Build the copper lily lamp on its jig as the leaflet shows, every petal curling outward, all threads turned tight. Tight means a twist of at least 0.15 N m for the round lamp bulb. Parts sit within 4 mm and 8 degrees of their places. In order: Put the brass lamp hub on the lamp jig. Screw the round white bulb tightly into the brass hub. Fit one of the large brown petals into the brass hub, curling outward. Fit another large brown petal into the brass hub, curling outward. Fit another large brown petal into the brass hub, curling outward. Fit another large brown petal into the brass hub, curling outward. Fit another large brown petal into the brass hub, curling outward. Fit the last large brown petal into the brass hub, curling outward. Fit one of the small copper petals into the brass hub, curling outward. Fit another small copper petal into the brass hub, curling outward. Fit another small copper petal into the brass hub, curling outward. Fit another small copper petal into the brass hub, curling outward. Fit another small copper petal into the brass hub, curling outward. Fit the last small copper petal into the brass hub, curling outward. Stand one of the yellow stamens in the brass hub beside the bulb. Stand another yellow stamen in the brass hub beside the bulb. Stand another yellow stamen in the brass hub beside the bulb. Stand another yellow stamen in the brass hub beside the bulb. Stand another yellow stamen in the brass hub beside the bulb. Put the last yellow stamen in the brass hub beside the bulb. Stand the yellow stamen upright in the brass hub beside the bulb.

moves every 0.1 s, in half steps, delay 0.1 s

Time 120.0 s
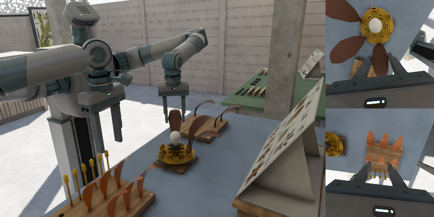C520 R457586409500600500445500417062e376533389 L509609502501600503400501505073e543526576

hold
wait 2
L499476503
L500448504
L511412510498508501500
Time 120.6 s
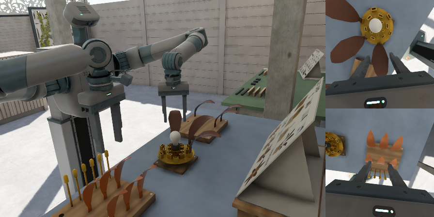C520 R457586409500600500445500417062e376533389 L509607502501600503400501505073e543526576

L522392517498522501500
L550400533498544501500e496468556
L574422544500568500500e503486571
L589454554500584500500
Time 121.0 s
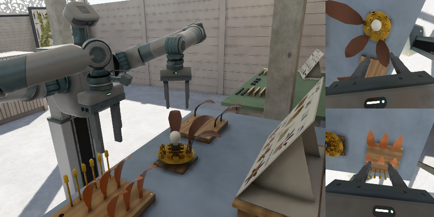C520 R457586409500600500445500417062e376533389 L514591505501600502402501520073e542520582

L592480556500596500500
L592500556500600500500
L591510555500602500500
L590516553500602500500
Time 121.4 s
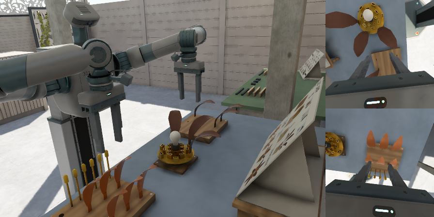C520 R457586409500600500445500417062e376533389 L529588513501600501426501567073e544523595

L588520552500602500500e506542560
L588524552500602500500e504542553
L589526554500602500500e502538550
L586528553500604500500e502540546
